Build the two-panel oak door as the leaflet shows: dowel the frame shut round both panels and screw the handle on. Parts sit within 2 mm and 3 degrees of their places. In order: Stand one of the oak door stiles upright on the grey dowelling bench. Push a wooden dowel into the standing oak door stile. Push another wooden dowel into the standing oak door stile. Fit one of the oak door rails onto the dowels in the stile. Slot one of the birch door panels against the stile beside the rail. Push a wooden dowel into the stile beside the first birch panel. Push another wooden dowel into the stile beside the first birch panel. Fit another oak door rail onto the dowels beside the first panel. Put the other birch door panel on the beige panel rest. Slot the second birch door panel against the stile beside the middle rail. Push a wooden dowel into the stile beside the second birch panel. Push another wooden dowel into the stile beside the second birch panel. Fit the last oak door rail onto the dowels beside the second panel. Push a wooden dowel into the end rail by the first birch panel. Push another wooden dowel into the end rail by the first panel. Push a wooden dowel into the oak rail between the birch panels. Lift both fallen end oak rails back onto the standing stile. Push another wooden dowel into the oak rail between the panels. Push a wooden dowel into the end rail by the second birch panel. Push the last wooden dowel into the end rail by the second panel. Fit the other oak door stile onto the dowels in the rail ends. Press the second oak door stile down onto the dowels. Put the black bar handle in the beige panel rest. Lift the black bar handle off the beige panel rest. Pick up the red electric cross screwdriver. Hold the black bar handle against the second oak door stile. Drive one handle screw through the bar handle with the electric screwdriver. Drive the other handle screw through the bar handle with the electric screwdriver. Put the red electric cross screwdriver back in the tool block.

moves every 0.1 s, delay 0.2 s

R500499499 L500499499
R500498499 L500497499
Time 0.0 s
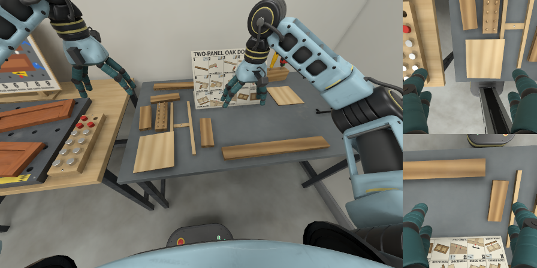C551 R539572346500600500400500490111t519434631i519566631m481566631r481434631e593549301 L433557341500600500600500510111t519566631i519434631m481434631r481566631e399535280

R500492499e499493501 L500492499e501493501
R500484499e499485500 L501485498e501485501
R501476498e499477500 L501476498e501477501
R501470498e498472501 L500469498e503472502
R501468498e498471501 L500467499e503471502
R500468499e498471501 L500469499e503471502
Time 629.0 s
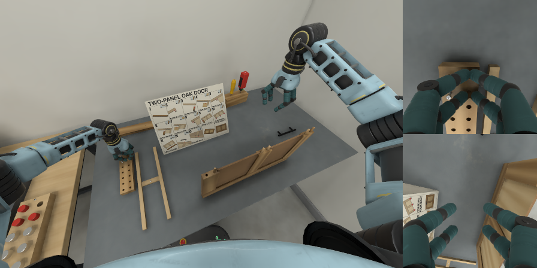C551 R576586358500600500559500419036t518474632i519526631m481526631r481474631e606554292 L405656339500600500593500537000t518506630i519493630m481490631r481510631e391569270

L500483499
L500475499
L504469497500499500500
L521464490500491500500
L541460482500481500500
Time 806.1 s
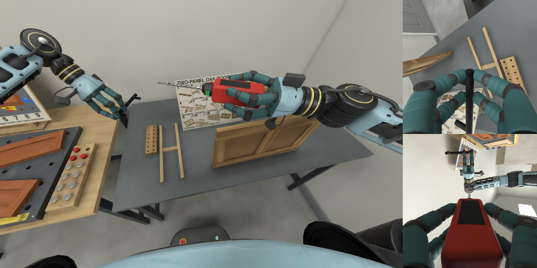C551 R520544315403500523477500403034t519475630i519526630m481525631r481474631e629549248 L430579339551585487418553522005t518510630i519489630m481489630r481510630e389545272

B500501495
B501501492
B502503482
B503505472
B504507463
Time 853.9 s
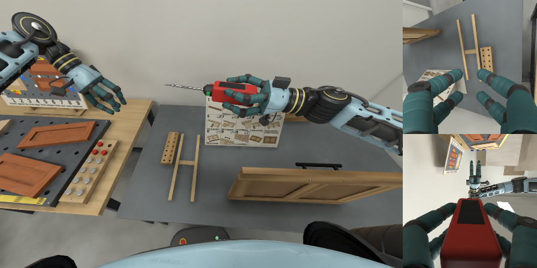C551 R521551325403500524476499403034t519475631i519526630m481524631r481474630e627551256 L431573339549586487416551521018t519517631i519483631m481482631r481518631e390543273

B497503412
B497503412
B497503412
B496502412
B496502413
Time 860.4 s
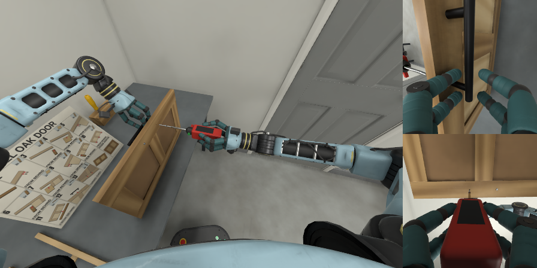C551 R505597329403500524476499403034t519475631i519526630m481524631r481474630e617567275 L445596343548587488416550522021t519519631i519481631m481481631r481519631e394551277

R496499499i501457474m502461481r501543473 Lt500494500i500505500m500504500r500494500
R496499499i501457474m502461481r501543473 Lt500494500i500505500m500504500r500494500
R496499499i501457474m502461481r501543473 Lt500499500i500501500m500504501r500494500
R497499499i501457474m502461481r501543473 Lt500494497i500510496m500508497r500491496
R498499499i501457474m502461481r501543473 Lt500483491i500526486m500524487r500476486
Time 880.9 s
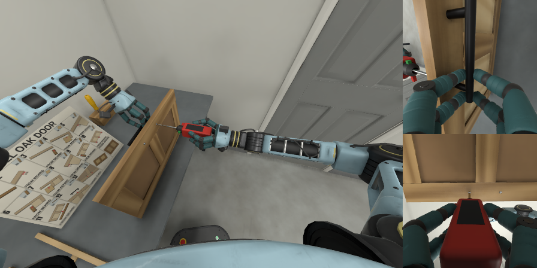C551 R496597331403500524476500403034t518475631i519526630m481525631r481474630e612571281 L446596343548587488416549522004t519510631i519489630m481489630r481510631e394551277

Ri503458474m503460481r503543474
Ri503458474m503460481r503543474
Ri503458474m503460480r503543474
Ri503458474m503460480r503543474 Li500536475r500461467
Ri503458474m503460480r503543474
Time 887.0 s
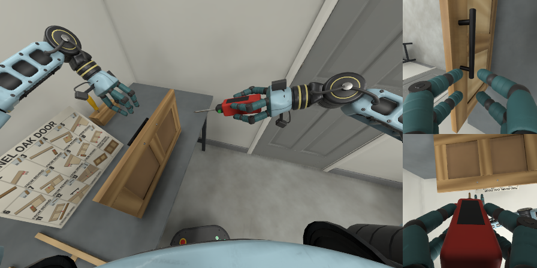C551 R532564330414544527466492406034t518475631i519526630m481525631r481474630e628550255 L437577345548587488416550522018t519517631i519483631m481482631r481517631e395545278

R540465515484510466500i502458475m503460480r502543474 L495483499
R538466515483509466500i502458475m503460480r502543474
R537466514483509466500i502458475m503460480r502543474
R536467514483508466500i502458475m502460480r502543474
R537467514484508466500i502458475m502460480r502543474
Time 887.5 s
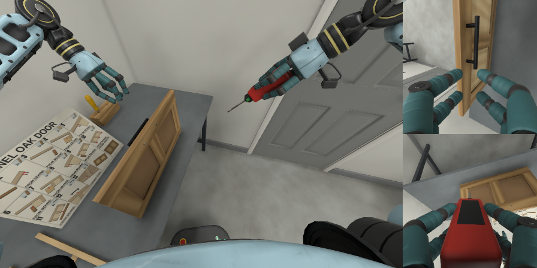C551 R550552336449584520450490414034t518475631i519526630m481525631r481474630e622540269 L434567346548587488416550522018t519517631i519483631m481482631r481517631e397540279

R536468514484508466500i502458475m502460480r502543474e455454530
R532471511486507470500i502458475m502460480r502543474e457453519
R521479506491505480500i502458475m502460480r502543474e469465509
R510488501496503489500i502458475m502460480r502543474
Ri502458475m502460480r502543474
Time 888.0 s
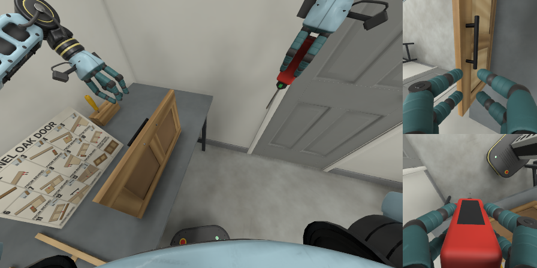C551 R566540342493600501438496422034t518475631i519526630m481525631r481474630e607522282 L434567346548587488416550522018t519517631i519483631m481482631r481517631e397540279

Ri502458475m502460480r502543474
Ri502458475m502460480r502543474
Ri502458475m502460480r502543474
Ri502458475m502460480r502543474
Ri502458475m502460480r502543474
Ri502458475m502460480r502543474 L500500498
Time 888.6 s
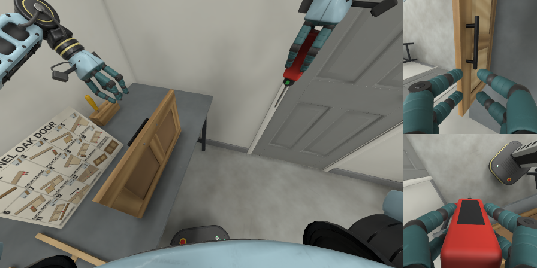C551 R568538342499600499436498423034t518475631i519526630m481525631r481474630e603518283 L434566346548587488416550522018t519517631i519483631m481482631r481517631e397540279

Ri502458475m502460480r502543474
Ri502458475m502460480r502543474
Ri502458475m502460480r502543474 L500500499
Ri502458475m502460480r502543474
Ri502458475m502460480r502543474
Ri502458475m502460480r502543474
Ri502458475m502460480r502543474 B500499502
Ri502458475m502460480r502543474 B501496506
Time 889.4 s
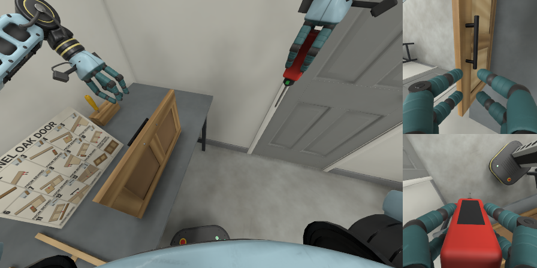C551 R568538342499600499436499423034t518475631i519526630m481525631r481474630e603517283 L434567346548587488416550522018t519517631i519483631m481482631r481517631e397540279

Ri502458475m502460480r502543474 B502493512
Ri502458475m502460480r502543474 B504489518
Ri502458475m502460480r502543474 B505486523
Ri502458475m502460480r502543474 B506483528
Ri502458475m502460480r502543474 B507480533
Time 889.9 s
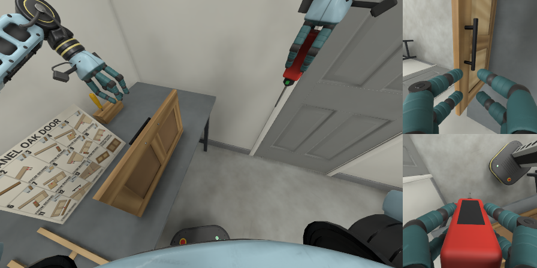C551 R568538342499600499436499423034t518475631i519526630m481525631r481474630e603518284 L434567346548587488416550522018t519517631i519483631m481482631r481517631e398540280

Ri502458475m502460480r502543474 B508477539
R501499498i502458475m502460480r502543474 L500499498 B509475544
Ri502458475m502460480r502543474 B510472549
Ri502458475m502460480r502543474 B511469553
Ri502458475m502460480r502543474 B512466557
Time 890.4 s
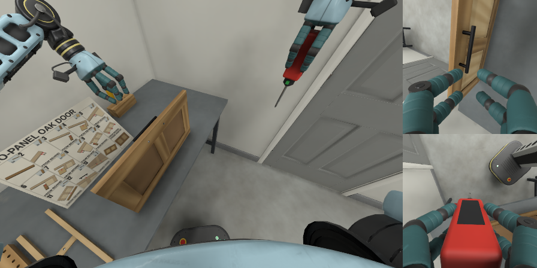C551 R568538342499600499436499423034t518475631i519526630m481525631r481474630e603518283 L434567346548587488416550522018t519517631i519483631m481482631r481517631e398540280

Ri502458475m502460480r502543474 B513464561
Ri502458475m502460480r502543474 B515461565
Ri502458475m502460480r502543474 B516459569
Ri502458475m502460480r502543474 B516458573
Ri502458475m502460479r502543474 B517457576
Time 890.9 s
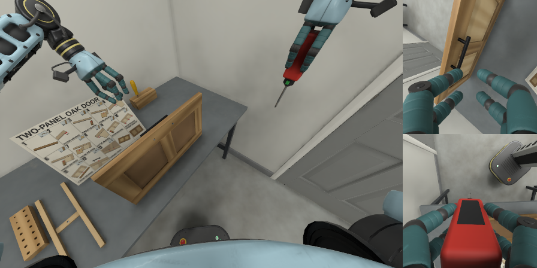C551 R568538342499600499436499423034t518475631i519526630m481525631r481474630e602518280 L434567346548587488416550522018t519517631i519483631m481482631r481517631e397540282

Ri502458475m502460479r502543474 B518455578
Ri502458475m502460479r502543474 B518453580
Ri502458475m502460480r502543474 B519451583
Ri502458475m502460479r502543474 B519450585
Ri502458475m502460479r502543474 B520450586
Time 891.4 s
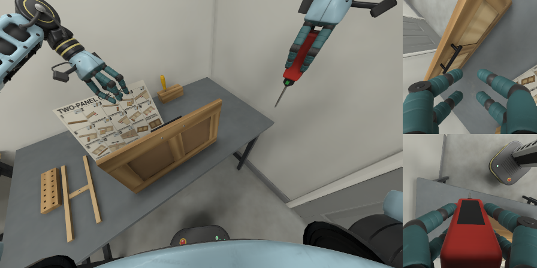C551 R568538342499600499436499423034t518475631i519526630m481525631r481474630e602518279 L434567346548587488416550522018t519517631i519483631m481482631r481517631e397540282

Ri502458475m502460479r502543474 B520450587
Ri502458475m502460479r502543474 B521449588
Ri502458475m502460479r502543474 B520449588
Ri502458476m502460480r502543474 B520449588
Ri502458476m502460480r502543474 B520449588
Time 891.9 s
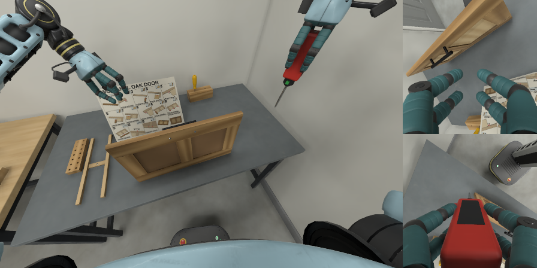C551 R568538342499600499436499423034t518475631i519526630m481525631r481474630e602518279 L433567346548587488416550522018t519517631i519483631m481482631r481517631e397540282

Ri502458475m502460479r502543474 B521449588
Ri502458475m502460479r502543474 B520449587
Ri502458475m502460479r502543474 B520450585
Ri502458476m502460480r502543474 B519451583
Ri502458476m502460480r502543474 B519453581
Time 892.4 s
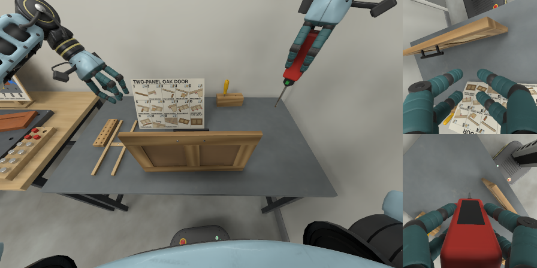C551 R568538342499600499436498423034t518475631i519526630m481525631r481474630e602518279 L433567346548587488416550522018t519517631i519483631m481482631r481517631e397540282

Ri502458475m502460479r502543474 B518454579
Ri502458475m502460479r502543474 B517456577
Ri502458475m502460479r502543474 B516457574
Ri502458476m502460480r502543474 B516459570
Ri502458476m502460480r502543474 B515461567
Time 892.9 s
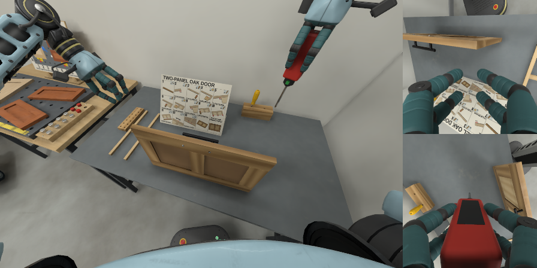C551 R568538342499600499436498423034t518475631i519526630m481525631r481474630e602518283 L433567346548587488416550522018t519517631i519483631m481482631r481517631e397540279

Ri502458475m502460479r502543474 B514463563
Ri502458475m502460479r502543474 B513465559
Ri502458476m502460480r502543474 B512468554
Ri502458476m502460480r502543474 B510471550
Ri502458476m502460480r502543474 B509473546
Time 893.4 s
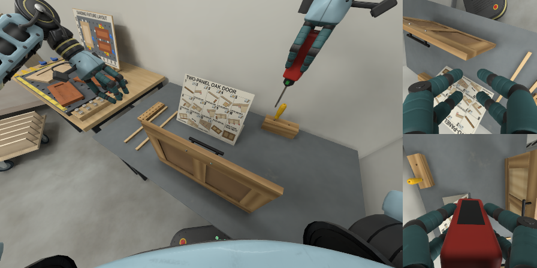C551 R568538342499600499436498423034t518475631i519526630m481525631r481474630e602518280 L433567346548587488416550522018t519517631i519483631m481482631r481517631e397540281

Ri502458475m502460479r502543474 B508476541
Ri502458475m502460479r502543474 B507479535
Ri502458476m502460480r502543474 B506482530
Ri502458476m502460480r502543474 B505485525
Ri502458476m502460480r502543474 B504488520
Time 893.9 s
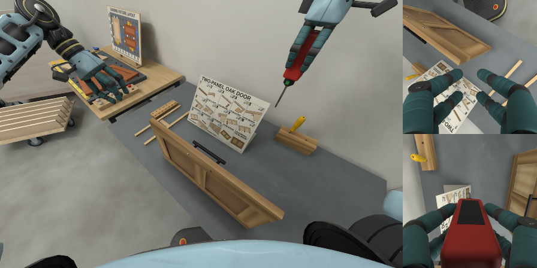C551 R568538342499600499436498423034t518475631i519526630m481525631r481474630e602518282 L433567346548587488416550522018t519517631i519483631m481482631r481517631e397540280

Ri502458475m502460479r502543474 B503492514
Ri502458475m502460479r502543474 B502495509
Ri502458476m502460480r502543474
Ri502458476m502460480r502543474
Ri502458476m502460480r502543474
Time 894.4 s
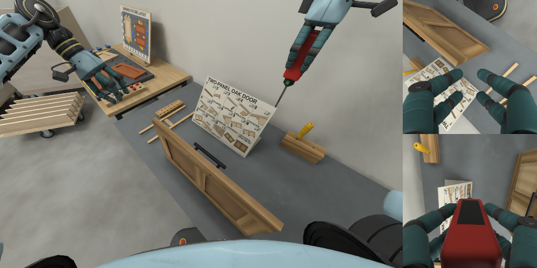C551 R568538342499600499436498423034t518475631i519526630m481525631r481474630e603518283 L434567346548587488416550522018t519517631i519483631m481482631r481517631e397540279

Ri502458476m502460480r502543474
Ri502458475m502460479r502543474
Ri502458476m502460479r502543474
Ri502458476m502460480r502543474
Ri502458476m502460480r502543474
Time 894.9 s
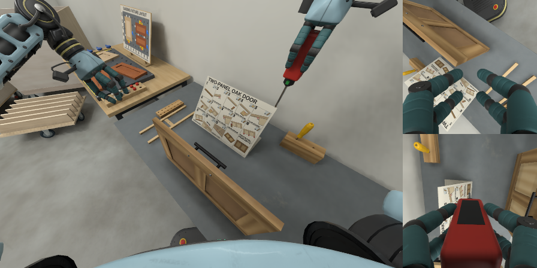C551 R568538342499600499436499423034t518475631i519526630m481525631r481474630e603518283 L433567346548587488416550522018t519517631i519483631m481482631r481517631e397540279

Ri502458476m502460479r502543474
Ri502458476m502460479r502543474
Ri502458476m502460479r502543474
Ri502458476m502460479r502543474
Ri502458476m502460479r502543474
R515504499i502458476m502460479r502543474e505500495
R538513499i502458476m502460479r502543474e515501485
R559520500i502458476m502460479r502543474e523508480
R571524500i502458476m502460479r502543474e525514481
R574526500i502458476m502460479r502543474
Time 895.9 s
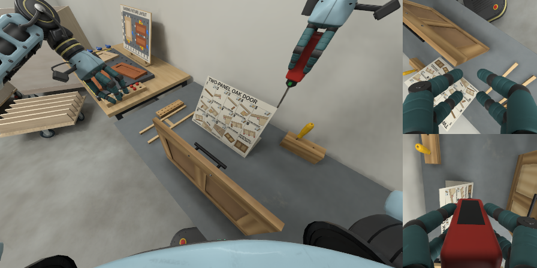C551 R573540342500600499436499423034t518475631i519526630m481525631r481474630e605518281 L434567346548587488416550522018t519517631i519483631m481482631r481517631e398540279

R573527500i502458476m502460479r502543474
R571528500i502458476m502460479r502543474
R568530500i502458476m502460479r502543474
R566534500i502458476m502460479r502543474
R563537500i502458476m502460479r502543474
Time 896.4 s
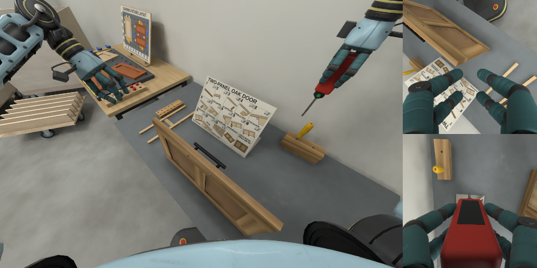C551 R602551343498600499436498423034t518475631i519526630m481525631r481474630e615526274 L433567346548587488416550522018t519517631i519483631m481482631r481517631e397540279

R561539500501499499500i502458476m502460479r502543474
R560540500i502458476m502460479r502543474
R557542499i502458476m502460479r502543474
R553543499i502458476m502460479r502543474
R544544499i502458476m502460479r502543474
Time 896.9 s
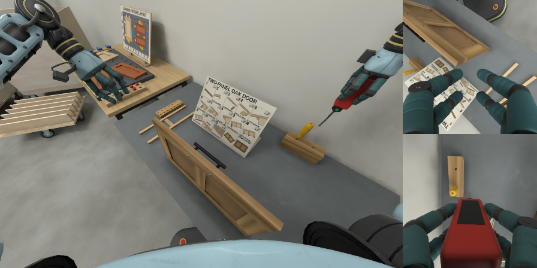C551 R632569344498600499437498422034t518475631i519526630m481525631r481474630e619535271 L433567346548587488416550522018t519517631i519483631m481482631r481517631e397540279

R533545499i502458476m502460479r502543474
R520548499i502458476m502460479r502543474
R510550499501499499500i502458476m502460479r502543474
R503540499i502458476m502460479r502543474
R499523498i502458476m502460479r502543474
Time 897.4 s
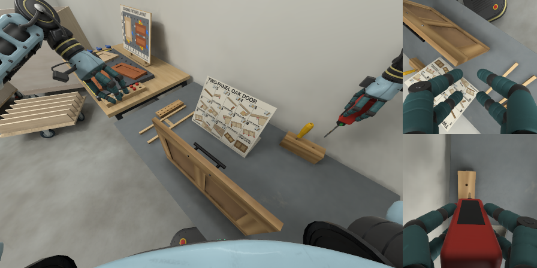C551 R648590344499600499437498422034t518475631i519526630m481525631r481474630e620541273 L433567346548587488416550522018t519517631i519483631m481482631r481517631e397540279

Ri502458476m502460479r502543474
R498500498500500499500i502458476m502460479r502543474
Ri502458476m502460479r502543474
Ri502458476m502460479r502543474
R499500499i502458476m502460479r502543474
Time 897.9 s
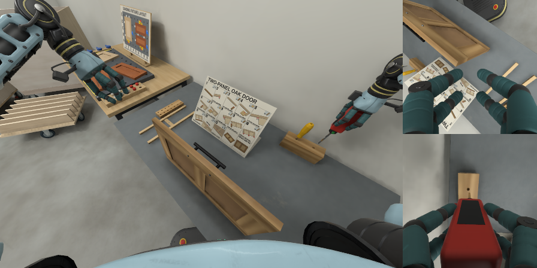C551 R648599344499600499438499422034t518475631i519526630m481525631r481474630e620543272 L433567346548587488416550522018t519517631i519483631m481482631r481517631e397540279

R500507500i502458476m502460479r502543474
R500515501i502458476m502460479r502543474
R500519501i502458476m502460479r502543474
R500519500i502458476m502460479r502543474
R500512499i502458476m502460479r502543474
